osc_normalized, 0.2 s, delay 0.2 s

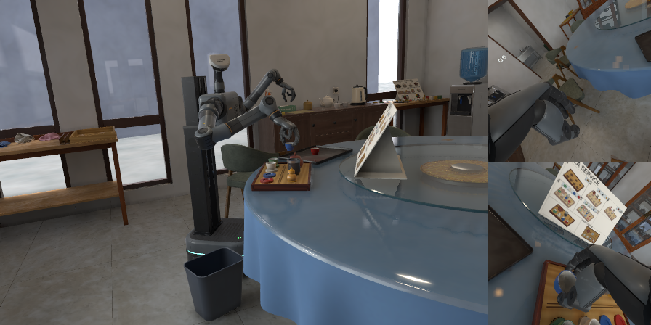R 525 -342 893, 0 0 -100, 95 -33 0, 39, tips 17 18 123, 26 75 124, 6 73 124, -13 42 57. L 375 554 1046, -1 0 -100, -99 -11 1, 22, tips 17 -28 123, 25 -66 125, 6 -66 124, -13 -40 67. Base. Camera 820 -2041 1212, -29 93 -23, 96 29 -7

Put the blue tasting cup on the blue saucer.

[-0.079, -0.340, -0.021, 0.002, 0.000, -0.113, 0.50, 0.000, 0.000, 0.000, 0.000, 0.000, 0.000, 0.000, 0.000, 0.000, 0.000, 0.000, 0.000, 0.000, 0.000, 0.000, 0.000, 0.000, 0.000, 0.53, 0.000, 0.000, 0.000, 0.000, 0.000, 0.000, 0.000, 0.000, 0.000, 0.000, 0.000, 0.000, 0.000, 0.000, 0.000]
